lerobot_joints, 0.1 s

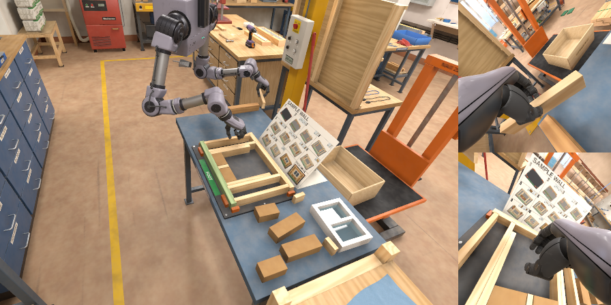R joints -11 24 127 35 -77 -14, 400 -291 161, 0 0 -100, 87 50 0, 29, tips 15 25 124, 22 69 126, 5 68 125, -11 40 66, -27 38 60. L joints -10 0 116 -12 -71 20, 417 307 115, 0 0 -100, -94 -34 0, 14, tips 15 -33 124, 22 -62 125, 5 -61 125, -12 -43 56, -28 -40 50. Torso joints 615. Base. Camera 634 -1283 894, -19 75 -64, 95 31 8
{"right_j1.pos": -11.0, "right_j2.pos": 24.2, "right_j3.pos": 126.9, "right_j4.pos": 34.9, "right_j5.pos": -76.9, "right_j6.pos": -13.8, "right_grip.pos": 30, "right_thumb_x.pos": 15.3, "right_thumb_y.pos": 24.9, "right_thumb_z.pos": 124.0, "right_index_x.pos": 22.4, "right_index_y.pos": 68.6, "right_index_z.pos": 125.5, "right_middle_x.pos": 5.0, "right_middle_y.pos": 68.2, "right_middle_z.pos": 125.0, "right_ring_x.pos": -11.3, "right_ring_y.pos": 40.2, "right_ring_z.pos": 65.7, "right_little_x.pos": -27.1, "right_little_y.pos": 37.9, "right_little_z.pos": 59.7, "left_j1.pos": -9.7, "left_j2.pos": 0.3, "left_j3.pos": 115.6, "left_j4.pos": -12.3, "left_j5.pos": -71.0, "left_j6.pos": 20.4, "left_grip.pos": 14, "left_thumb_x.pos": 15.1, "left_thumb_y.pos": -32.5, "left_thumb_z.pos": 123.8, "left_index_x.pos": 21.7, "left_index_y.pos": -61.5, "left_index_z.pos": 125.1, "left_middle_x.pos": 5.0, "left_middle_y.pos": -61.2, "left_middle_z.pos": 125.1, "left_ring_x.pos": -11.8, "left_ring_y.pos": -42.9, "left_ring_z.pos": 55.9, "left_little_x.pos": -27.8, "left_little_y.pos": -40.3, "left_little_z.pos": 50.5, "t1.pos": 615.3, "forward.pos": 0.0, "left.pos": 0.0, "turn_left.pos": 0.0}

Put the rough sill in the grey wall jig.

{"right_j1.pos": -11.2, "right_j2.pos": 25.1, "right_j3.pos": 126.9, "right_j4.pos": 35.3, "right_j5.pos": -76.5, "right_j6.pos": -13.4, "right_grip.pos": 30, "right_thumb_x.pos": 15.3, "right_thumb_y.pos": 24.9, "right_thumb_z.pos": 124.0, "right_index_x.pos": 22.4, "right_index_y.pos": 69.3, "right_index_z.pos": 125.3, "right_middle_x.pos": 5.0, "right_middle_y.pos": 68.6, "right_middle_z.pos": 124.8, "right_ring_x.pos": -11.5, "right_ring_y.pos": 40.1, "right_ring_z.pos": 65.2, "right_little_x.pos": -27.1, "right_little_y.pos": 37.8, "right_little_z.pos": 59.4, "left_j1.pos": -9.7, "left_j2.pos": -0.4, "left_j3.pos": 115.6, "left_j4.pos": -12.6, "left_j5.pos": -70.9, "left_j6.pos": 20.1, "left_grip.pos": 0, "left_thumb_x.pos": 17.7, "left_thumb_y.pos": -53.6, "left_thumb_z.pos": 115.8, "left_index_x.pos": 20.7, "left_index_y.pos": -50.3, "left_index_z.pos": 121.0, "left_middle_x.pos": 5.0, "left_middle_y.pos": -50.2, "left_middle_z.pos": 120.1, "left_ring_x.pos": -11.7, "left_ring_y.pos": -43.0, "left_ring_z.pos": 55.9, "left_little_x.pos": -27.4, "left_little_y.pos": -39.5, "left_little_z.pos": 51.2, "t1.pos": 615.3, "forward.pos": -1.1, "left.pos": -11.1, "turn_left.pos": -1.0}
